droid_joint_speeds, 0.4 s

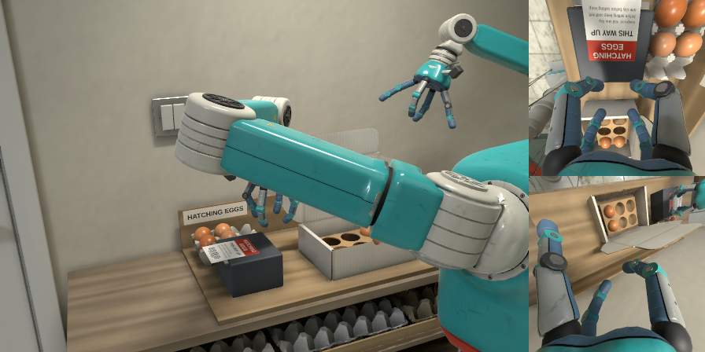R joints 96 57 -57 88 117 -85 35, 489 -130 1170, 6 49 -87, 91 33 25, 126, tips 0 -90 114, 20 0 123, 0 92 112, -20 0 123. L joints 100 68 -89 100 -75 80 88, 486 272 1006, 6 -1 -100, 79 61 4, 52, tips 0 33 123, 32 0 123, 0 -33 123, -32 0 122. Torso joints 415. Camera -304 722 1387, 83 -46 -31, -49 -87 -3

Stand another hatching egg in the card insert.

[0.00, 0.00, 0.00, 0.00, 0.00, 0.00, 0.00, 0.00, 0.000, 0.000, 0.000, 0.000, 0.000, 0.000, 0.000, 0.000, 0.000, 0.000, 0.000, 0.000, -0.15, -0.36, -0.09, -1.07, 0.08, 0.08, -0.76, 0.59, 0.000, 0.000, 0.000, 0.000, 0.000, 0.000, 0.000, 0.000, 0.000, 0.000, 0.000, 0.000, 0.000]
